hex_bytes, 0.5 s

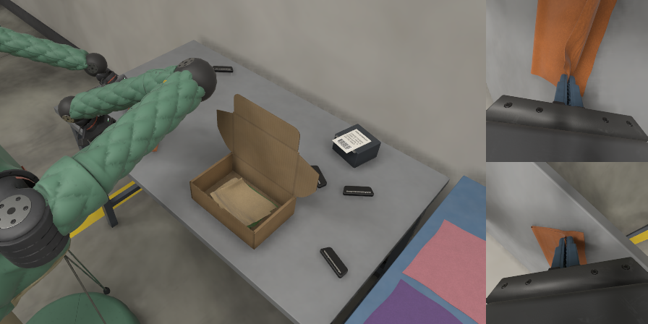R -440 1023 1090, 57 82 9, -82 57 -1, 2. L -433 1023 1306, 57 81 -16, -82 57 -1, 3. Base. Camera 1052, 0 72 70, 100 -1 0

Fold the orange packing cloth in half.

7FE8057F8800800800C6C7FE80D804800800800CEE800800800
